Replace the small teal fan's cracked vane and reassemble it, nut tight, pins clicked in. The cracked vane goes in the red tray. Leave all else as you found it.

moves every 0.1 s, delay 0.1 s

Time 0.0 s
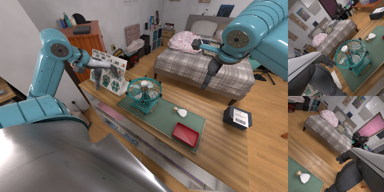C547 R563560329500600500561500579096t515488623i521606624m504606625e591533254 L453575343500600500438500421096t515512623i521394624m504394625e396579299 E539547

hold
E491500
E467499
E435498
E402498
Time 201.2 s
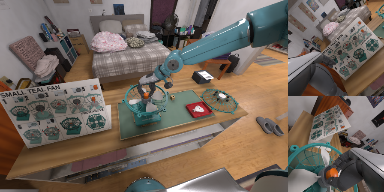C546 R502591341500600500407500538019t514530624i525564625m507564625e580505307 L383559255500600500526500403096t515512623i521394624m504394625e375568190 E486546

R501500500500518500500t505523492i497486496m499488495e493491496
R500500500499520500500t505525491i497485495m499487495e499498499
R500500499500527500500t504523492i497486495m499488495e507512505
R500500499500533500500t504526490i497484494m500486494e512523510
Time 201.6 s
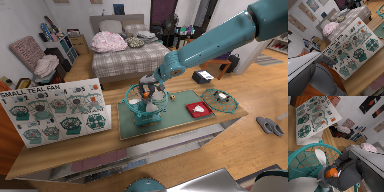C546 R502590340501600499422501562019t515530624i524564626m506564625e576500305 L383558255500600500526500403096t515512623i521394624m504394625e375567190 E486546

R500500500501538500500m500486494e505528514
R500500500500546500500t505530488i497482494m500485493e490529517
R499499500500553500500t505533486i497481493m499483492
R499499500500557500500
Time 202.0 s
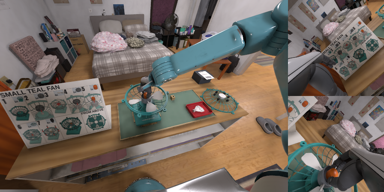C546 R502590340500600499471500596019t515530624i524564626m507564625e577510310 L383558255500600500526500403096t515512623i521394624m504394625e375567190 E486546

R499499500501557500500
R499499501501557499500t506533485e449504505
R499499501500558499500
R499499501500558500500e456511501
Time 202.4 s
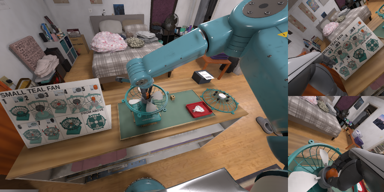C546 R501591341500600500550500586019t514529624i525563625m507563625e558513314 L383558255500600500526500403096t515512623i521394624m504394625e375567190 E486546

R499499501500557500500
R499499501500557500500e465512498
R499499501500556500500
R499499501500548500500
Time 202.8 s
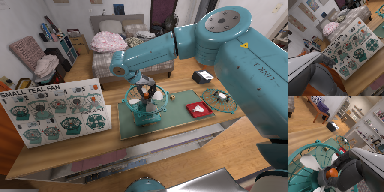C546 R501590341500600500598500521019t514530624i525563625m507564625e542518314 L383558255500600500526500403096t515512623i521394624m504394625e375567190 E486546

R500499501500537500500e487511499
R500498501500521500500
Rt509533485
hold
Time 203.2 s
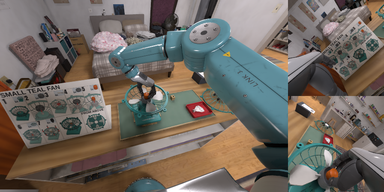C546 R501591341501600500597499478019t512530624i525563625m507564625e536523314 L383558255500600500526500403096t515512623i521394624m504394625e375567190 E486546

hold
R499498501500498500500t505518494i497491497m499491496
R500498501500493500500t499500500i500499500m500499500
R500499500500482501500t500499500i500501500m500501500
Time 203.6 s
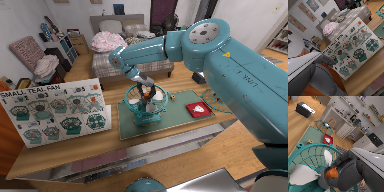C546 R501591341501600500598499480020t513529624i525564625m507564626e535523314 L383558255500600500526500403096t515512623i521394624m504394625e375567190 E486546

R500499500500471501500t500499500i501501500m500501500e508485499
R500499500500457500500t500499500i500502500m500502500
R500500500500447500500t500498500i500502500m500502500
R500500499499443500500t501495500i499505500m500506499
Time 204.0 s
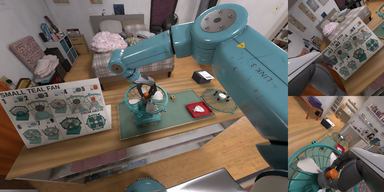C546 R501590341500600500596500529025t513527624i525566626m507567626e539517313 L383558255500600500526500403096t515512623i521394624m504394625e375567190 E486546

R501500499499444500500t502495500m500505499e539492503
R500500499500452500500t502497500m500502499
R500501499500463500500t501500500i499501500
R500500500500480500500t501501500m500499500
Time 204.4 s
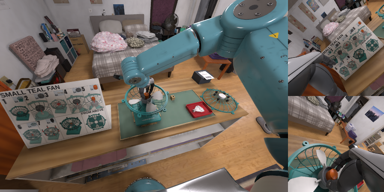C546 R501590340500600500550500587034t514522624i525570626m507571625e553513314 L383558255500600500526500403096t515512623i521394624m504394625e375567190 E486546

R500500500
R500500500500499500500
hold
hold
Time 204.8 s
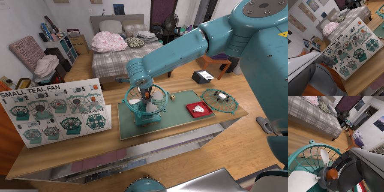C546 R501590340501600500539499592032t515523624i524570626m507571625e558512314 L383558255500600500526500403096t515512623i521394624m504394625e375567190 E486546

R500500500500503501500t500504500i500494499m500495500
R500500500500506501500
R499500500500512500500i500494500
R499500500500517499500t500503500i500499500m500495500
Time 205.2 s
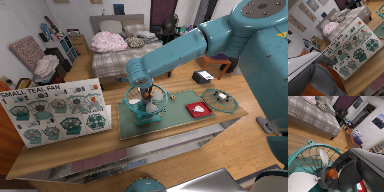C546 R501590341500600500544500590025t515526624i524566625m507567625e557513314 L383558255500600500526500403096t515512623i521394624m504394625e375567190 E486546

R499500500500521500500t500503500i500502500m500495500e483502500
R500500499500523500500t500499500i500499500m499500500
R500500499500524500500t502512497i499492498m499494497
R499500500500524500500t503525491i498485496m499488494
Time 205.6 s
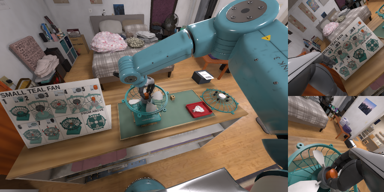C546 R501590341500600500570500572024t515527624i524566625m506566626e551514314 L383559255500600500526500403096t515512623i521394624m504394625e375567190 E486546

R499500500500524500500t503526491m500487495
R500500500500524500500t504523492
R500499499500524500500t506524492i497487496m499487495e486507500
R500499499500525500500t508527490i497485495m499485494
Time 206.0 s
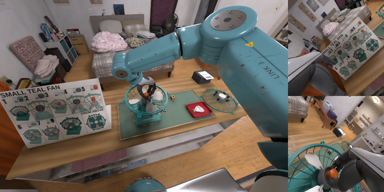C546 R501590341500600500590500543019t512529623i525563625m507565625e545518315 L383559255500600500526500403096t515512623i521394624m504394625e375567190 E486546

R500500499500525500500t508531487i497483494m499483492
R500500499500524500500t509532486m499482492
R500499499500524500500
R499499499500524500500t511532486i495484494e491507499
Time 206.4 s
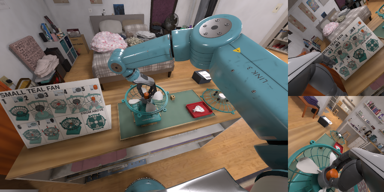C546 R501590341500600500600500509018t510530623i526562625m507565625e540521314 L383558255500600500526500403096t515512623i521394624m504394625e375567190 E486546

R500499499500523500500e491503498
R500499499500520500500e490499497
R499499499500512500500
Rt513532486i496483493
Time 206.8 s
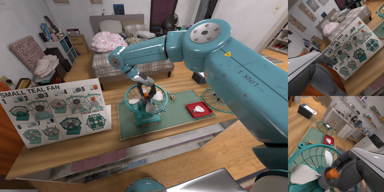C546 R501590341501600500598499479018t509530623i525562625m507565625e536523314 L383558255500600500526500403096t515512623i521394624m504394625e375567190 E486546

R499499499500501501500
Rt515532486
R500500499500500500500
hold
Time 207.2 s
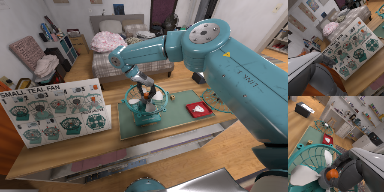C546 R501590341500600501597500478018t509530623i524562625m506565625e535523314 L383558255500600500526500403096t515512623i521394624m504394625e375567190 E486546

hold
Rt516532486
hold
Rt510519494i498490497m499490496
Rt500502500i500499500m500499500
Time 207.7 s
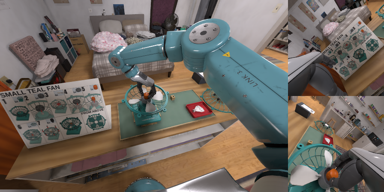C546 R501590341501600501598499478018t510530623i524562625m506565625e535523314 L383558255500600500526500403096t515512623i521394624m504394625e375567190 E486546

Rt499499500i500501500m500501500
Rt500499500i499502500m500502500
Rt501499500i499502500m500502500
Rt501498500i500502500m500502500
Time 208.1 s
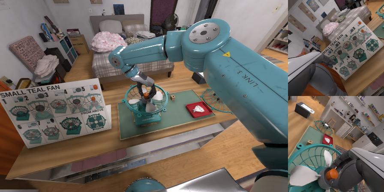C546 R501590341501600501597499478023t509528624i525565626m506567625e535523314 L383558255500600500526500403096t515512623i521394624m504394625e375567190 E486546

Rt503492500i500508500m500507500
Rt504487500i500515499m500512499
Rt504484501i499517500m500516500
Rt503483501i499517500m500518500
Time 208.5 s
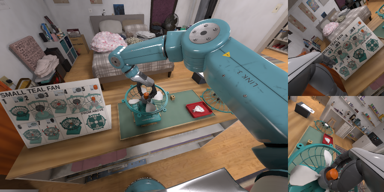C546 R501590341501600501597500478037t511521624i524573625m506573625e535523314 L383558255500600500526500403096t515512623i521394624m504394625e375567190 E486546

Rt502486500i500512500
Rt501492500i500507500m500506500
hold
hold
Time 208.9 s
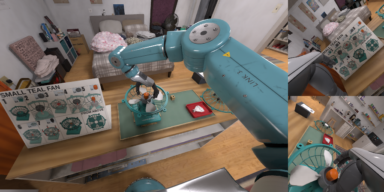C546 R501590341501600501597500478071t514504624i524590625m506591625e535523314 L383558255500600500526500403096t515512623i521394624m504394625e375567190 E486546

R500495500
R500487500
R501480501t501500500
R502477501500499500500e501481495
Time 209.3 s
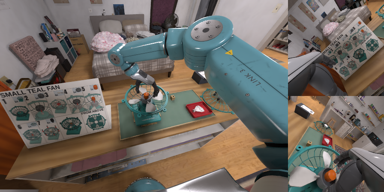C546 R501587341501600501597500478073t514503624i524591626m506590625e536522313 L383558255500600500526500403096t515512623i521394624m504394625e375567190 E486546

R508481502500497500500e505478494
R517489503500493500500
R530496507500488500500
R544498511500483500500
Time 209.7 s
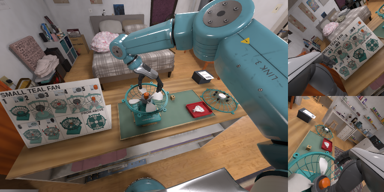C546 R506580342500600501599500485073t515503624i524591626m506590625e539514312 L383559255500600500526500403096t515512623i521394624m504394625e375567190 E486546

R555499512500478500500
R563500513499475500500
R566501514499474499500
R568503515500474499500
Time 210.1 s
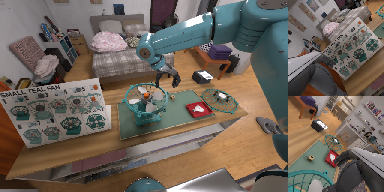C546 R530580348500600500598500518073t515503624i524591626m506590625e562509312 L383558255500600500526500403096t515512623i521394624m504394625e375567190 E486546

R567506515500475500500
R565511515500478500500e570521479
R564516515500480500500e568535476
R564520515500482500500e564543471
